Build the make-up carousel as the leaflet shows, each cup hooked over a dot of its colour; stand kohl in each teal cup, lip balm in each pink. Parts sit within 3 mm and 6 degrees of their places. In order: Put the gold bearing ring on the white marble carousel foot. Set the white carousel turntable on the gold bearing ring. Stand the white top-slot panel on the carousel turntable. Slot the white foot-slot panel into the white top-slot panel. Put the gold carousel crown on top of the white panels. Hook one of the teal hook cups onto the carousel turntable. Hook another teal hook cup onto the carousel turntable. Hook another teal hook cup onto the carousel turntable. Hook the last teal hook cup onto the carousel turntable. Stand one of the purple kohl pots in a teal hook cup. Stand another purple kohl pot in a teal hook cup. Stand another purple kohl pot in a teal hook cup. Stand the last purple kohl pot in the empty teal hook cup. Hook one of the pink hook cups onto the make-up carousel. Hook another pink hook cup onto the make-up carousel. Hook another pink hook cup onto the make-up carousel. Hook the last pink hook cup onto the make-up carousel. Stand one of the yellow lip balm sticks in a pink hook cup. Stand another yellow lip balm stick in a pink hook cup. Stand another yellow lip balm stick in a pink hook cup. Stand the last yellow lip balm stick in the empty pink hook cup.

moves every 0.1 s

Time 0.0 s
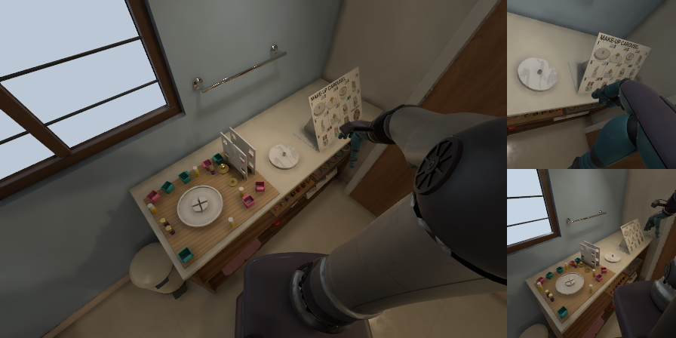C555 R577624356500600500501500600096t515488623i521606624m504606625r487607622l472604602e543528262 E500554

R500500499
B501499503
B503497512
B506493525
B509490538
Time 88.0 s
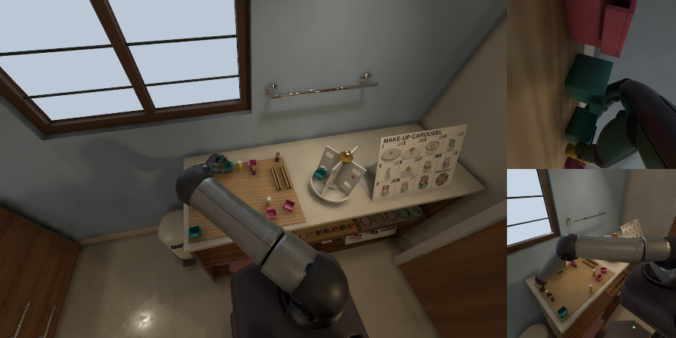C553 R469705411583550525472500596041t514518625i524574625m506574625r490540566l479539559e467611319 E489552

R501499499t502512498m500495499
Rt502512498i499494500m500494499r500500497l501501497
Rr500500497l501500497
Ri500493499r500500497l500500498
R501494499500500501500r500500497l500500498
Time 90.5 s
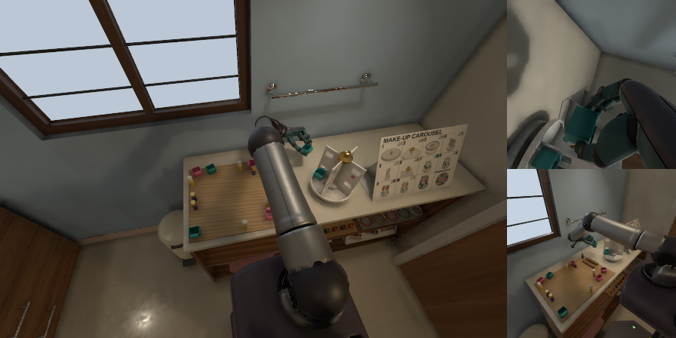C553 R568679417564551442566502575039t515519624i524573625m507574625r490542556l478542551e512603348 E489552

R583517477501516500500e548516513
R574518468501511499500
R562518463
R547516464501501499500
R533512469501499499500
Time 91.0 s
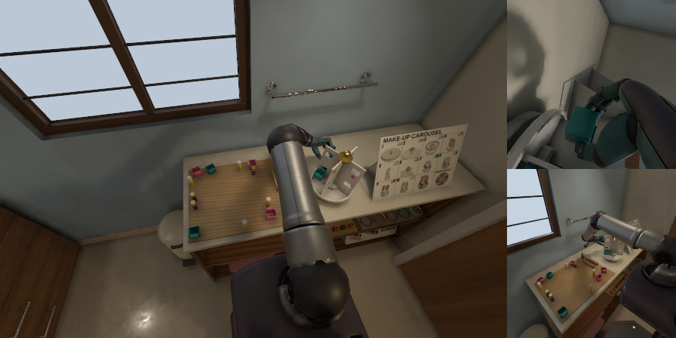C553 R593686406557551435575501567039t515519624i524573625m507574625r490542556l478542551e525604351 E489552

R521509477501498499500t500512498r500501500
R511504486
hold
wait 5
R499500499
hold
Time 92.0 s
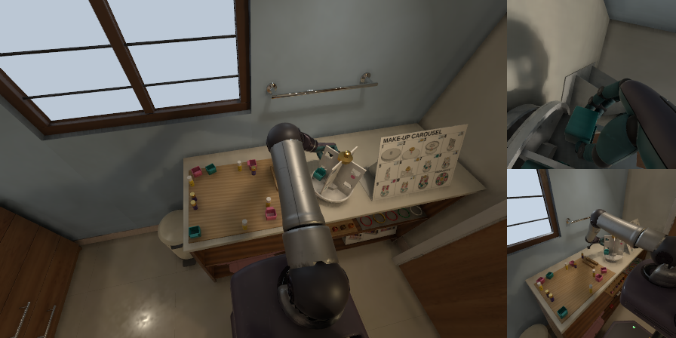C553 R598688401559551437573500568039t515519624i524573625m507574625r490543556l478542551e525602350 E489552

hold
R501499498
R502497497501500501500
R504496495
R505496494501499501500
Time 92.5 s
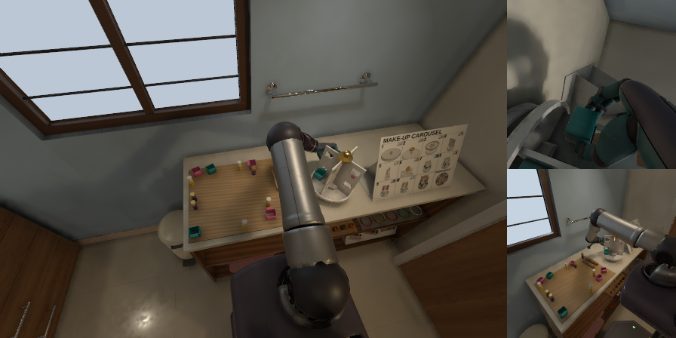C553 R598688400558551437573500568039t515519624i524573625m507574625r490543556l478542551e525601350 E489552

R505498493501498500500
R505498493502498499500
R504499494502498498500
R504499494503499497500
R503501496504500496500
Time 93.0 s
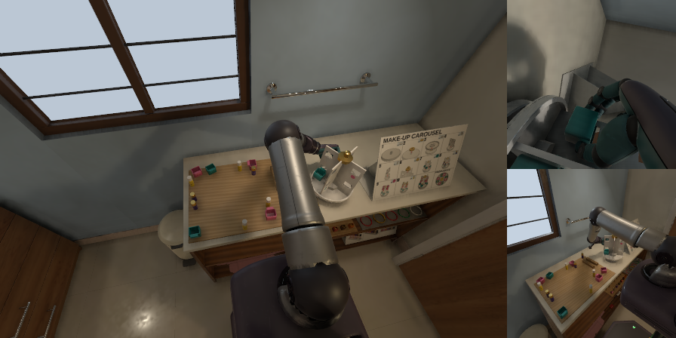C553 R600688398561552440572497569039t515519624i524573625m507574625r490543556l478542551e523599349 E489552

R502502497504501495500
R502503498504502496500
R502503498502503497500
R502503499501504499500
R502504499499504501500
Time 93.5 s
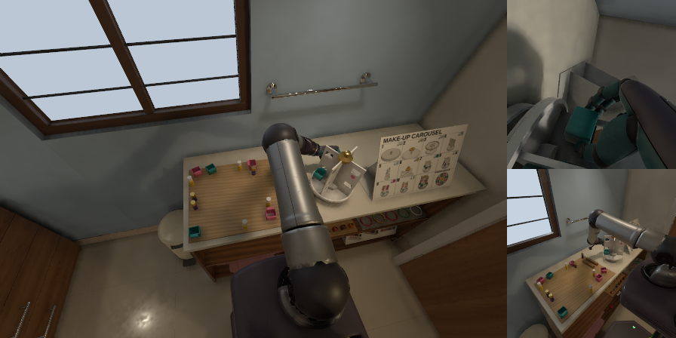C553 R601689398561551440574491567039t515519624i524573625m507574625r490543556l478542551e522602350 E489552

R502505499497503503500
R502506499496502504500
R501506499495501504500
R501506499496500503500
R500505499497500503500
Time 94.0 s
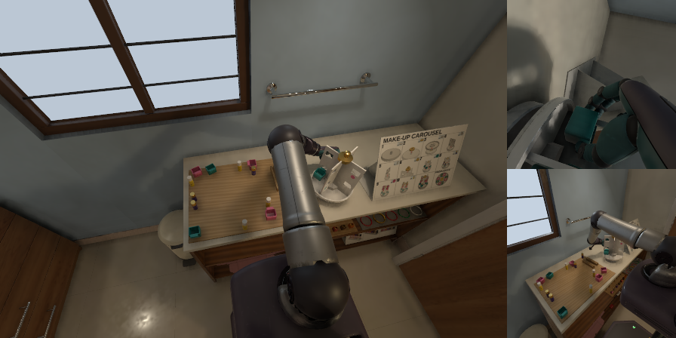C553 R601691397557550435576498565039t515519624i524573625m507574625r490543556l478542551e525604351 E489552

hold
R500501499499500501500
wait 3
R500499499t501506499i500497499m500497499
Rt501500500i500499500m500499500
R500498499t500498500i500502500m500502500
Rt500496500i500504500m500504500
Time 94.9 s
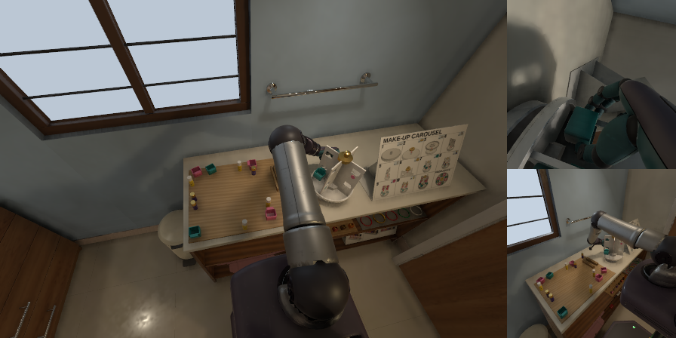C553 R601692397557550435576500565042t515517624i524574625m507574626r490543556l478542551e526604351 E489552

Rt500493500i500508500m500509500r500499502l500499501
Rt500495500m500507500r500499504l501498505
Rm500504500l500499503
Ri500501500r500499506l501499505
R499496501r500499505l500499504
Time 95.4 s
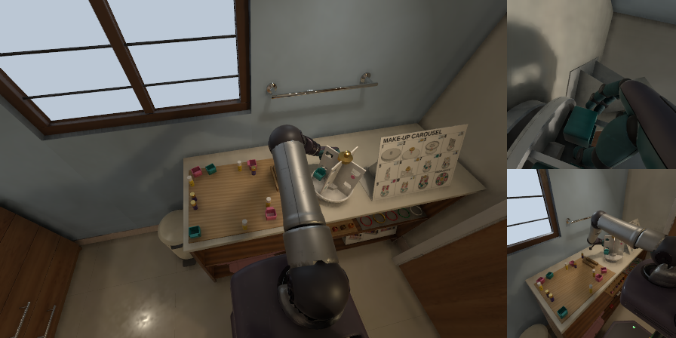C553 R601692397557550435576500565055t515512624i524582625m507582625r490541561l478540555e526604351 E489552

R497489503r500499505
R492483511501501500500r500500502l500499502
R486480524r500500501
R474481535501503501500t500499500i500501500m500501500r500500501l501500501
R459483543500504503500
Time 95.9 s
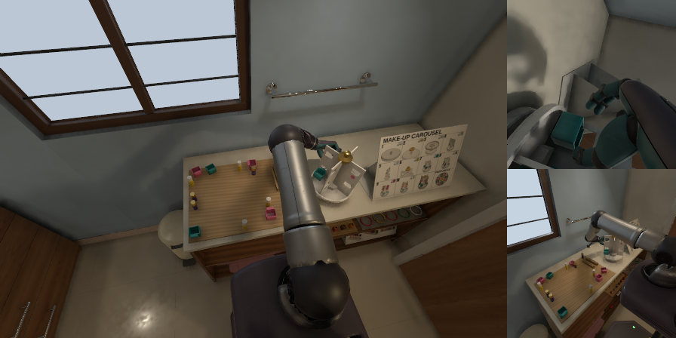C553 R597686404556551435576499565056t515511624i524582625m507582625r490541566l479539559e526604351 E489552

R442487536500506504500
R429490521499507504500
R421495500498507504500
R418499483498507504500
R419502471497507504500
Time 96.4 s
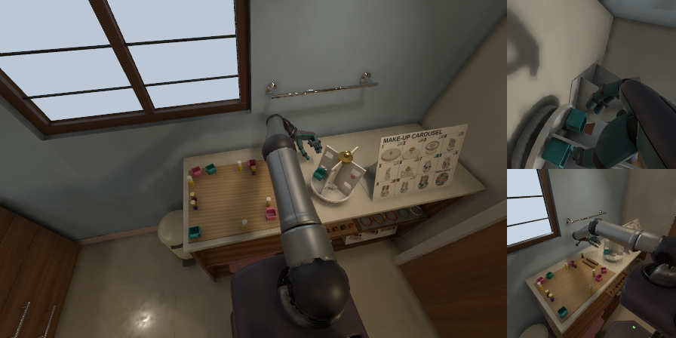C553 R570683411547553429581504558057t515511624i524583625m507583625r490541566l479539559e521612351 E489552

R422505463497506503500e464482491
R425506458497506503500
R426507454497506503500
R427506452498506503500
R427507451498506504500
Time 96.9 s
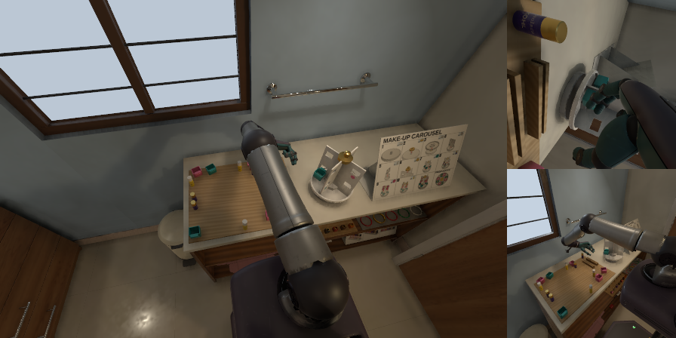C553 R539686395539552424586510551057t515511624i524583625m507583625r490541566l479539559e506604346 E489552

R428507451499506504500
R429506451499506504500
R430506450500506504500
R430505449500506504500
R430505448501506504500
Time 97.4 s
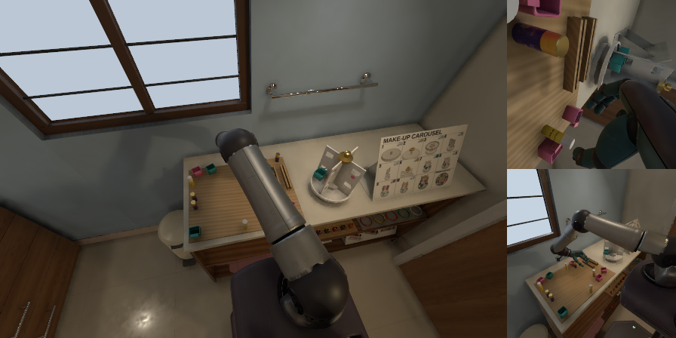C553 R513688378532553421588514545057t515511624i524583625m507583625r490540566l479539559e493597339 E489552

R430504448502506504500
R431503448503506504500e476489480
R432502447504506505500
R433502447505506505500
R433503446505506505500
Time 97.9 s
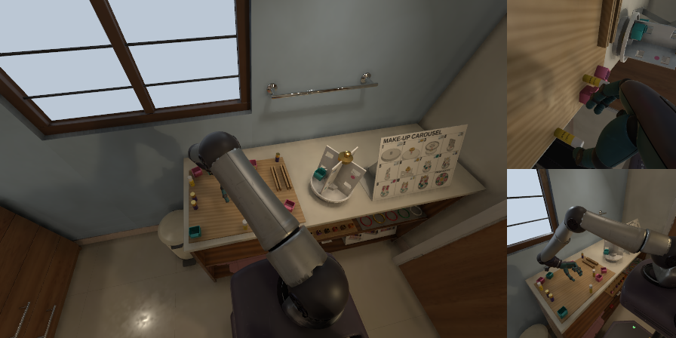C553 R481690355521558422591518538057t515511624i524583625m507583625r490541566l479539559e482592330 E489552

R432504447504507504500
R432506448503508504500
R436508453501509503500
R441510458499510503500
R452511467498509503500
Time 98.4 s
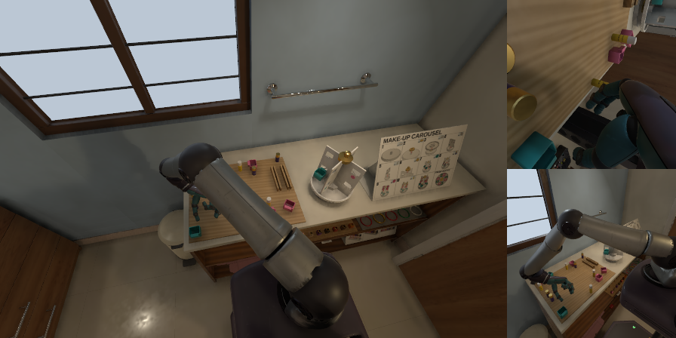C553 R454693336510562422594521529057t515511624i524583625m507583625r490540566l479539559e473594322 E489552

R463510475497508503500
R476508484498506502500
R487504491498504501500
hold
hold
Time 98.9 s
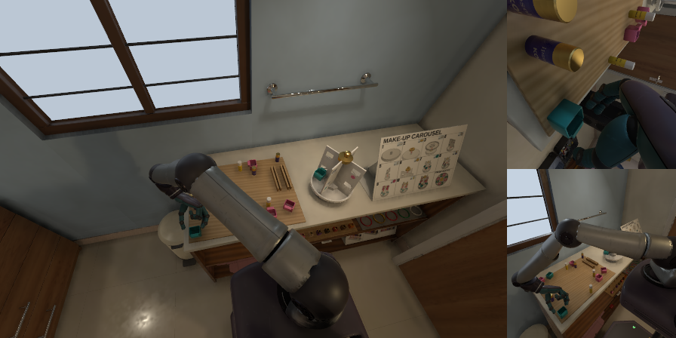C553 R443696329503560420595523521057t515511624i524583625m507583625r490541566l479539559e470600321 E489552

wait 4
R502499500
hold
hold
R503508498t500503500i500499500m500498500
R503517496500500501500t501508500i500497500m500496500r500500498l500500499
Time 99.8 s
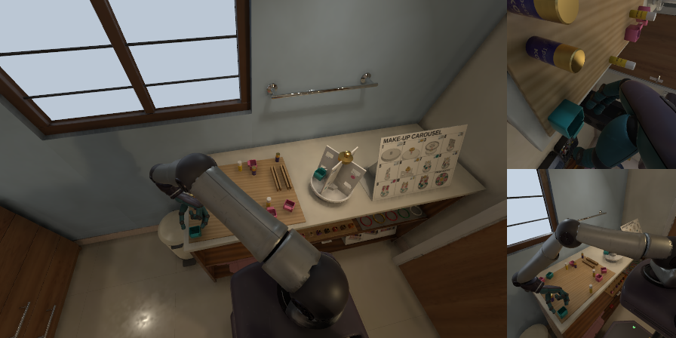C553 R443697329502560420595523520055t515512624i524582625m507582625r490540566l479539559e470600321 E489552

R503524496t500503500i500499500m500499500r500499500l500500501
R502525497t500506500i500496500m500497500r500500499l500500499
R502518498i500490500m500490500r500500501l500500501
Ri500489500
Rt500499500i500500499m500494500
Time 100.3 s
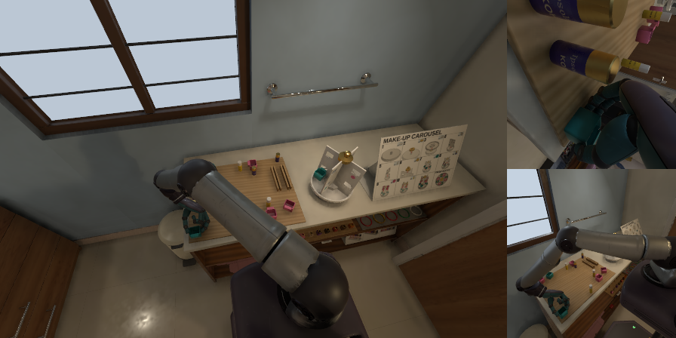C553 R444705328502560420595524520043t515516625i524574626m507572626r490540566l479539560e469606321 E489552

Rt500503500i500499500m500500499
Rt501509499i500498499m500499499r500500499l500500499
Rt501514498i499494500m500497499r500500497l501500497
Ri499494499
Rt501513498i499493499m499495499r500500497l501500497
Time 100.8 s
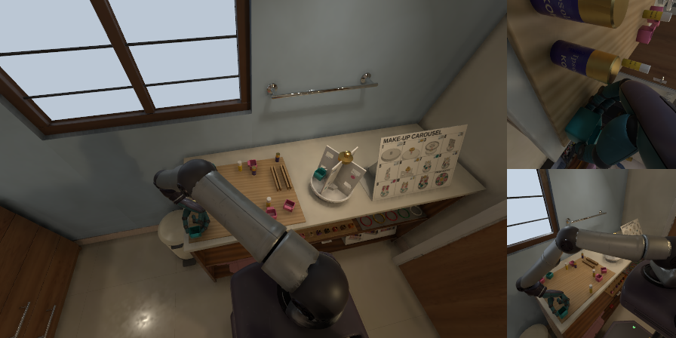C553 R444705328502560420595524520041t514518624i523575625m507573625r490540563l479539557e469606321 E489552

Rr500500497l500500497
hold
R505496499500502500500m500495499r500500497l500500498
R511489500500506500500i500493499r500500497l500501498
R522481501501512500500
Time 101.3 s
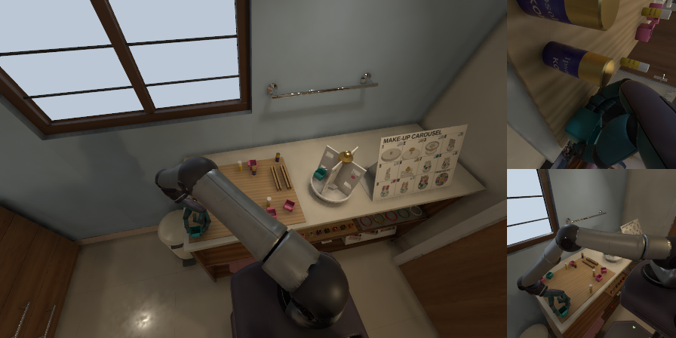C553 R446704328499560420596524517041t514518624i524575625m506573625r491540559l479540553e470604322 E489552

R536473500502520500500r500501498l500501498e528453516
R552469498503529499500e542440519
R565466495504536498500
R575465491504541497500r499501499l500501499
R579466488505543497500
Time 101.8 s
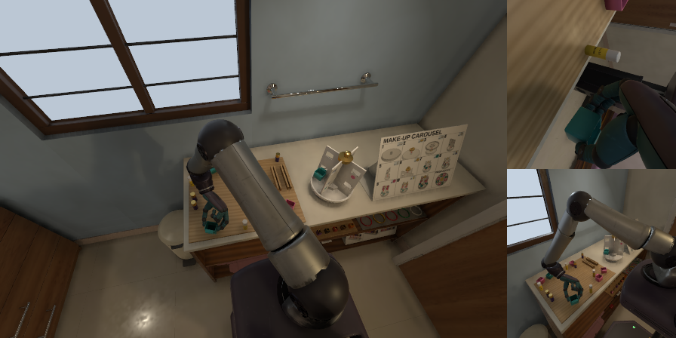C553 R466692327467564430595523477041t514518624i524575625m506573625r490541557l478541552e486581328 E489552

R581468487505544496500
R582470488504545496500t502512498r500501499
R584474490503545497500
R586478493503545498500
R587482497503544499500
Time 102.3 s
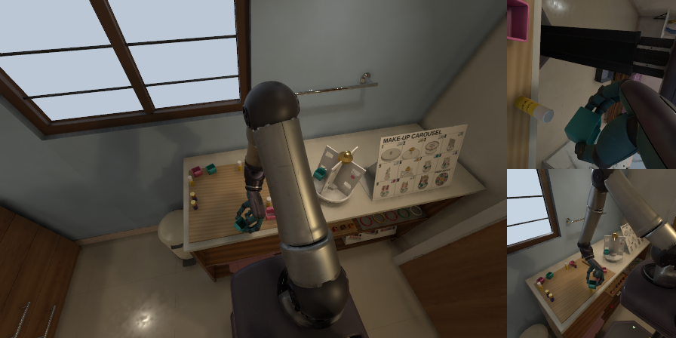C553 R494682325438568461568522430041t515518624i524575625m506573625r490542556l478541551e511558326 E489552

R587486501503544499500
R586491505502543500500
R586495509503542501500
R585499512504540502500
R584501514505539502500
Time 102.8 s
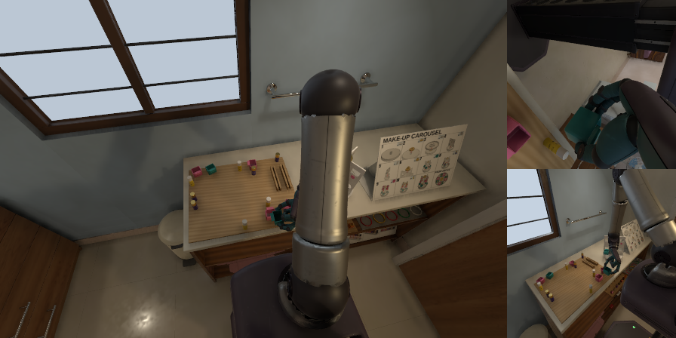C553 R531678330428568510512526404041t515518624i524575625m506573625r490542556l478541551e536553325 E489552

R583504517505538503500
R581506520505538503500
R579508524505537502500
R577510527504537502500
R575511532502535503500
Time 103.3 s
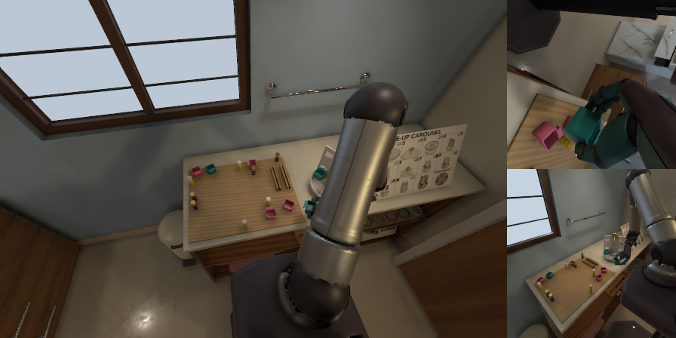C553 R563681341441564549462531413041t515518624i524575625m506573625r490542556l478541551e558559327 E489552

R571513537501534504500
R563514540500530506500
R553515541499525507500
R540514537498519507500
R528511532498514506500
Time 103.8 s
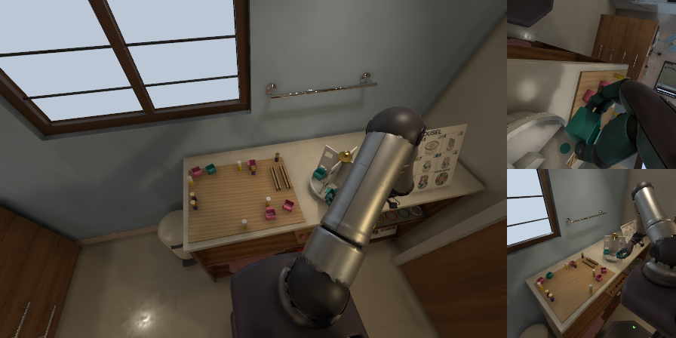C553 R587687358457561566431525432041t515518624i524575625m506573625r490542556l478541551e576573328 E489552

R517508522498509505500
R508504513
hold
hold
hold
hold
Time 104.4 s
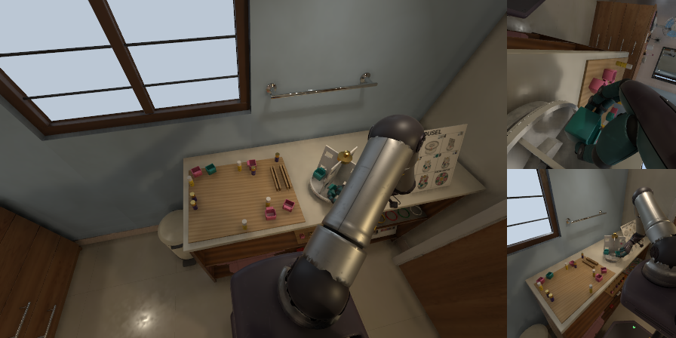C553 R590689363459561568426522436041t515518624i524575625m506573625r490542556l478541551e580579329 E489552

hold
hold
R497499499
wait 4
R499499499
R497498501
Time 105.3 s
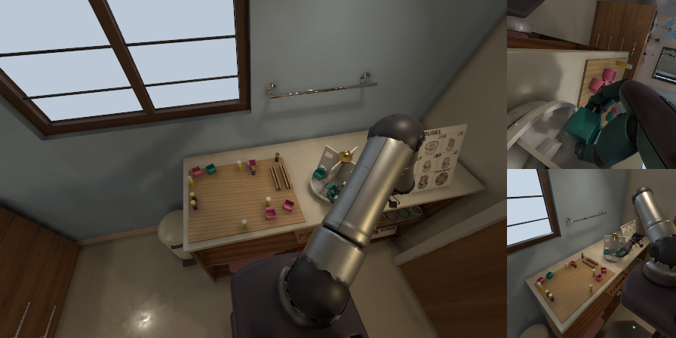C553 R589689363459561568426522436041t515518624i524575625m506573625r490542556l478541551e579579329 E489552

R495498502499500500500
R494498504499499500500
R494498504
R495498505500498500500
R495499505499498501500
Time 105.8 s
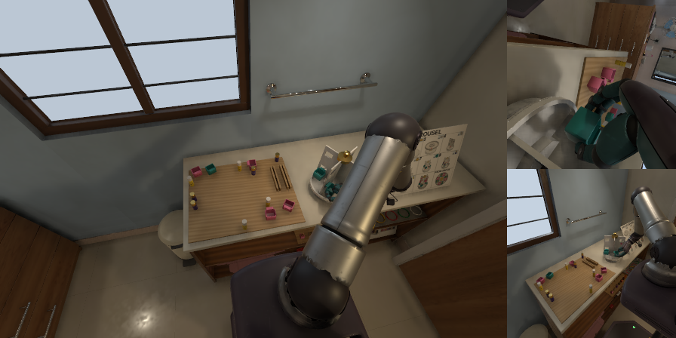C553 R588688364458561567427521435041t515518624i524575625m506573625r490542556l478541551e578578330 E489552

R495499505498498502500
R496500504497499503500
R496500503496500504500
R497501501496501504500
R497502500497502504500
